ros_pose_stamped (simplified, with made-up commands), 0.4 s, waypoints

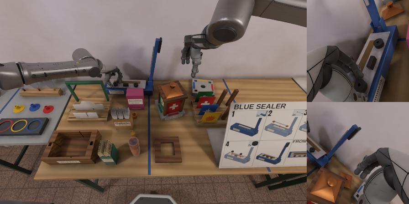R 583 -114 323, 0 0 -100, 98 19 0, 64, tips 12 11 134, 26 91 135, 7 91 136, -11 43 71. L 735 252 85, -1 1 -100, -76 65 1, 32, tips 15 -27 134, 26 -75 135, 6 -75 135, -11 -44 66. Base. Head 2 50. Camera 133 3 654, 63 3 -77, 4 -100 0
right_pose: {position: {x: 0.5835, y: -0.1144, z: 0.3232}, orientation: {x: -0.637, y: -0.770, z: -0.002, w: 0.001}}
right_gripper: {position: 0.0639}
right_thumb: {thumb_x: 0.0120, thumb_y: 0.0108, thumb_z: 0.1342}
right_index: {index_x: 0.0261, index_y: 0.0908, index_z: 0.1353}
right_middle: {middle_x: 0.0071, middle_y: 0.0911, middle_z: 0.1356}
right_ring: {ring_x: -0.0107, ring_y: 0.0434, ring_z: 0.0709}
left_pose: {position: {x: 0.7349, y: 0.2522, z: 0.0853}, orientation: {x: 0.419, y: -0.908, z: -0.005, w: 0.002}}
left_gripper: {position: 0.0318}
left_thumb: {thumb_x: 0.0147, thumb_y: -0.0269, thumb_z: 0.1343}
left_index: {index_x: 0.0258, index_y: -0.0748, index_z: 0.1350}
left_middle: {middle_x: 0.0064, middle_y: -0.0751, middle_z: 0.1350}
left_ring: {ring_x: -0.0108, ring_y: -0.0441, ring_z: 0.0656}
base: {forward: 0.0000, left: 0.0000, turn_left: 0.000}
head: {pan: 0.041, tilt: 0.878}

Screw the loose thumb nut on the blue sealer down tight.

right_pose: {position: {x: 0.5832, y: -0.1139, z: 0.3234}, orientation: {x: -0.637, y: -0.770, z: -0.002, w: 0.000}}
right_gripper: {position: 0.0643}
right_thumb: {thumb_x: 0.0116, thumb_y: 0.0102, thumb_z: 0.1341}
right_index: {index_x: 0.0260, index_y: 0.0909, index_z: 0.1354}
right_middle: {middle_x: 0.0071, middle_y: 0.0913, middle_z: 0.1356}
right_ring: {ring_x: -0.0107, ring_y: 0.0433, ring_z: 0.0703}
left_pose: {position: {x: 0.7341, y: 0.2500, z: 0.0850}, orientation: {x: 0.705, y: -0.710, z: -0.002, w: 0.003}}
left_thumb: {thumb_x: 0.0149, thumb_y: -0.0272, thumb_z: 0.1343}
left_index: {index_x: 0.0258, index_y: -0.0752, index_z: 0.1353}
left_middle: {middle_x: 0.0064, middle_y: -0.0747, middle_z: 0.1349}
left_ring: {ring_x: -0.0108, ring_y: -0.0431, ring_z: 0.0706}
